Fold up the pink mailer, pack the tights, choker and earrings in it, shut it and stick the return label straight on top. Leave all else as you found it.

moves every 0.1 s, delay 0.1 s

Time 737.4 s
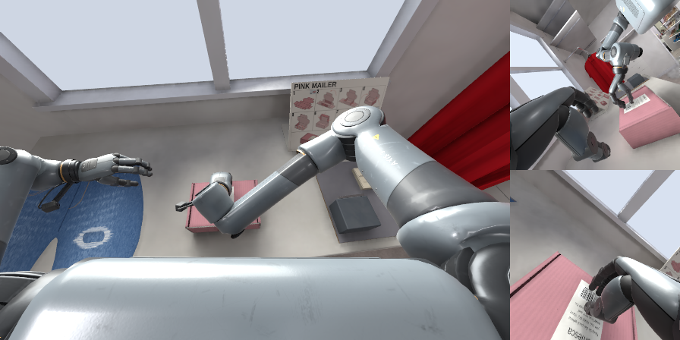C558 R468642313499600503495497600021t517528623i525565625m506565625r486565621e553567312 L408618316554582518422557475062t516493624i527414625m506414624r487460567e383588219

hold
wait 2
R500502499
R500505499
R500506500
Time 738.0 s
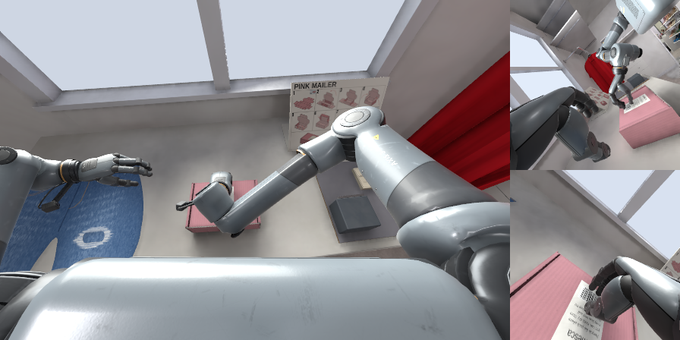C558 R467643313499600503495497600021t517528623i525565625m506565625r486565621e553567312 L408618316554582518422557475062t516493624i527414625m506414624r487460567e383588220

R500506500
R500500500m500501500
hold
hold
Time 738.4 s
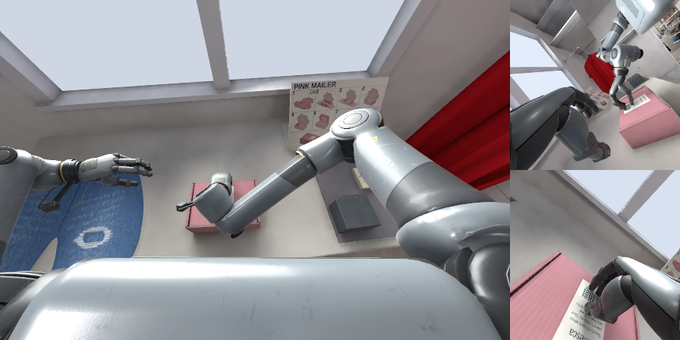C558 R467644313499600503495497600021t517528623i525565625m506565625r486565621e552568312 L407618316554582518422557475062t516493624i527414625m506414624r487460567e383588220

hold
hold
hold
R501501500
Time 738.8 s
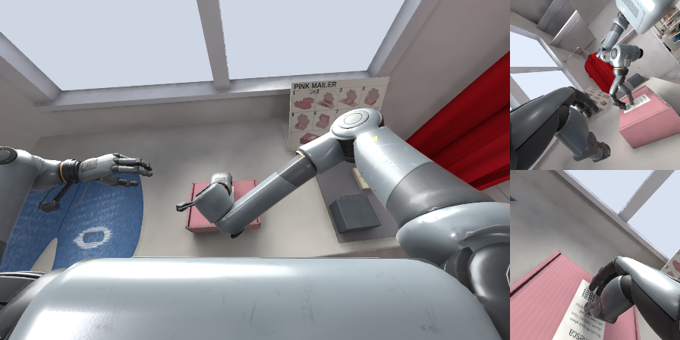C558 R467644313499600503495497600021t517528623i525565625m506566625r486565621e553568312 L408618316554582518422557475062t516493624i527414625m506414624r487460567e383588220

R501503500i500501500
R501506500
R501507500
R501508500i500501500
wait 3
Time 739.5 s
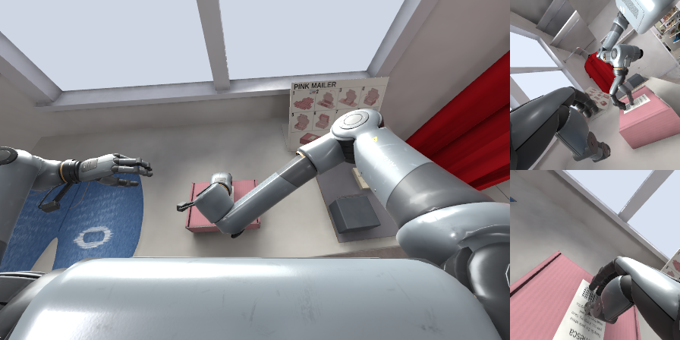C558 R467644314498600503494497600021t517528623i525566625m506566624r486565621e553568312 L407618316554582518422557475062t516493624i527414625m506414624r487460567e383588220

hold
Rt500500501
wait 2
Rt500500501m500499500
R501505501
R501497501i500499500
R503487502t500496500i500502500m500502500r500502500
R506476504
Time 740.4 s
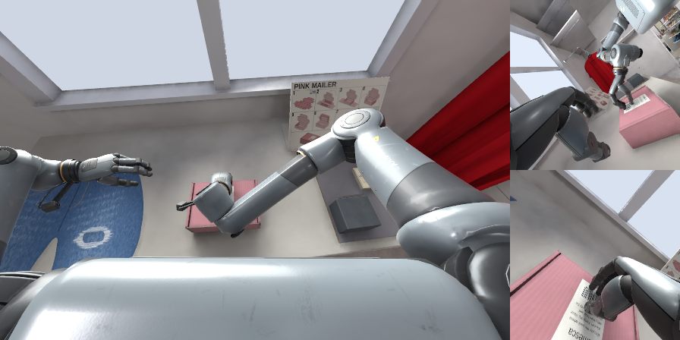C558 R467642313499600503495497600020t517529624i525566625m506565624r486566621e553568312 L408618316554582518422557475062t516493624i527414625m506414624r487460567e383588219

R512472506m500503500r500502500e516482504
R518474509501499500500t500497500i500503500m500504500r500504500e521481503
R522479510501498500500e526482501
R525485511501497500500t500495500i500505500m500505500r500505500e531482499
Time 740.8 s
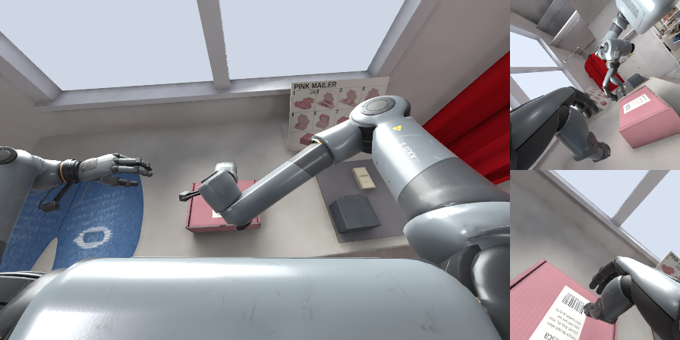C558 R473631317499600504494496600028t517525624i526569625m506569624r485569621e560562313 L408618316554582518422557475062t516493624i527414625m506414624r487460567e383588220

R529489513501496500500t500497500i500502500m500502500r500502500
R533493513501495500500t500494500i500505500m500505500r500505500
R535496512501495500500t500498500i500502500m500502500r500502500
R536497512501494500500t500494500i501506500m500506500r499506500e539485485
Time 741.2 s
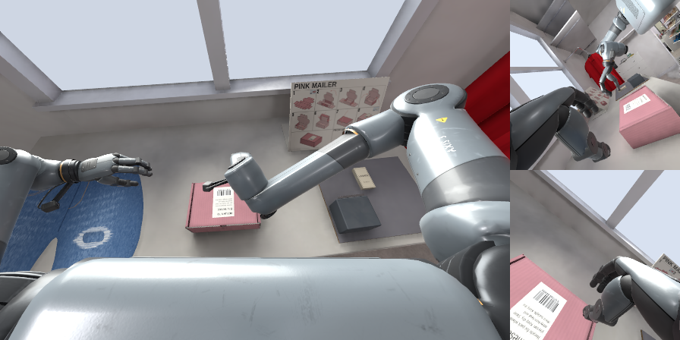C558 R487627322498600505487495599038t517520624i526574625m506574624r485574621e575554311 L408618316554582518422557475062t516493624i527414625m506414624r487460567e383588220

R535497513501494500500t500498500i500502500m500502500r500502500e537483483
R535497513501494499500t500493500i501506500m500506500r499506500e536483481
R535496513501494499500t500498500i500502500m500502500r500502500e537485477
R535496513502494500500t500493500i501507500m500507500r499507500e536487473
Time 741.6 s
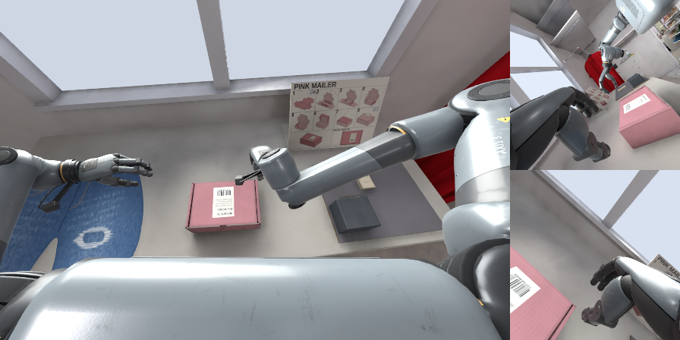C558 R502626328499600506478493597048t517515624i526579625m506579625r485579621e592548303 L408619316554582518422557475062t516493624i527414625m506414624r487460567e383588219

R535497512502495500500t500498500i500502500m500502500r500502500e531485473
R530497511501496500500t500494500i501506500m500506500r499506500e524486476
R522498509500496500500e518493480
R511499504e510496489
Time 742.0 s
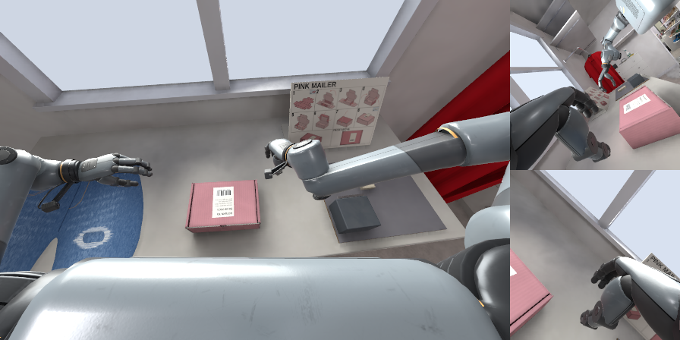C558 R516624333498600508471491595058t516510624i527584625m506584625r484584621e606541292 L407618316554582518422557475062t516493624i527414625m506414624r487460567e383588220

R503499501
hold
hold
hold
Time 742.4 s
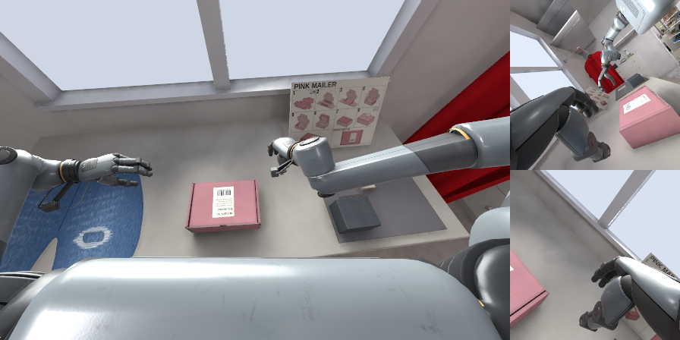C558 R518624334498600508469492595062t516508624i527586625m506586625r484586621e608540289 L408618316554582518422557475062t516493624i527414625m506414624r487460567e383588219

hold
hold
hold
hold
